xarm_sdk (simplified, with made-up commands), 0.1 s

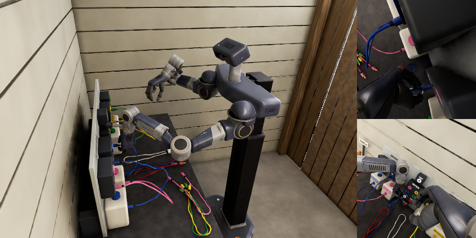R 425 -141 406, 17 22 -96, 95 22 22, 23, tips 15 27 124, 23 66 125, 7 66 125, -10 40 66, -21 40 59. L 636 -40 198, 30 -71 -64, 11 -64 76, 16, tips 15 -31 124, 24 -63 126, 6 -63 125, -10 -40 66, -21 -39 60. Base. Camera 621 1103 1014, -22 -83 -51, -97 25 2
right.set_servo_cartesian([424.9, -141.4, 405.5, 167.0, -10.1, 105.3])
right.set_gripper_position(207)
right.move_thumb(14.9, 27.5, 124.3)
right.move_index(23.5, 65.9, 125.1)
right.move_middle(6.5, 65.9, 125.3)
right.move_ring(-9.9, 40.1, 66.1)
right.move_little(-21.5, 39.5, 59.0)
left.set_servo_cartesian([636.2, -40.2, 198.3, 130.0, -6.6, 17.6])
left.set_gripper_position(144)
left.move_thumb(15.0, -31.3, 124.0)
left.move_index(23.6, -62.7, 125.7)
left.move_middle(6.5, -62.5, 125.3)
left.move_ring(-10.1, -40.4, 66.1)
left.move_little(-21.3, -38.6, 59.5)
base.move(0.0, 0.0, 0.0)

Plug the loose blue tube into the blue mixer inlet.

right.set_servo_cartesian([424.9, -141.4, 405.5, 167.0, -10.0, 105.3])
right.move_thumb(15.1, 27.9, 124.2)
right.move_index(23.5, 66.0, 125.0)
right.move_middle(6.5, 65.9, 125.2)
right.move_ring(-10.0, 40.3, 65.7)
right.move_little(-20.8, 39.5, 58.2)
left.set_servo_cartesian([636.1, -40.0, 198.6, 130.0, -6.6, 17.5])
left.set_gripper_position(105)
left.move_thumb(15.0, -34.4, 124.0)
left.move_index(23.6, -57.7, 125.7)
left.move_middle(6.5, -58.5, 125.3)
left.move_ring(-10.2, -40.0, 66.2)
left.move_little(-20.9, -38.6, 59.7)
base.move(0.2, 0.0, 0.0)
